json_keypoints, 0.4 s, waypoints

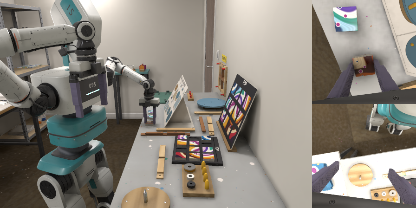R 306 -212 368, 0 0 -100, 0 100 0, 128. L 192 502 21, -1 0 -100, 99 13 -1, 50. Base. Camera 832 -865 633, -38 87 -31, 92 39 -4
{"right": {"points": [306.0, -212.4, 488.1, 306.2, -286.3, 368.1, 306.1, -138.3, 368.2]}, "left": {"points": [192.6, 502.4, 141.4, 226.6, 506.8, 21.2, 157.0, 497.7, 21.7]}, "base": [0.0, 0.0, 0.000]}

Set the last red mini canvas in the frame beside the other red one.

{"right": {"points": [306.2, -212.1, 488.1, 306.3, -286.1, 368.1, 306.3, -138.1, 368.1]}, "left": {"points": [194.6, 500.4, 170.3, 225.6, 504.2, 50.1, 161.9, 496.4, 50.5]}}
